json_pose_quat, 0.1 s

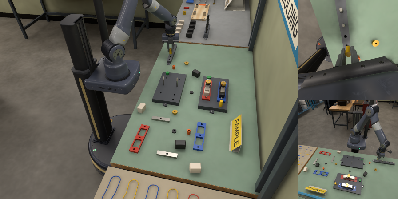R 336 333 933, 1 1 -100, 99 17 1, 17. Base. Camera 631 -1111 1816, -23 70 -67, 96 26 -6
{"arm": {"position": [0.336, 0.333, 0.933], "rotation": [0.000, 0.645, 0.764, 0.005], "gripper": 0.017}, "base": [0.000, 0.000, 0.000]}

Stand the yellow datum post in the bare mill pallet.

{"arm": {"position": [0.347, 0.286, 0.950], "rotation": [0.001, 0.646, 0.764, 0.003], "gripper": 0.009}}
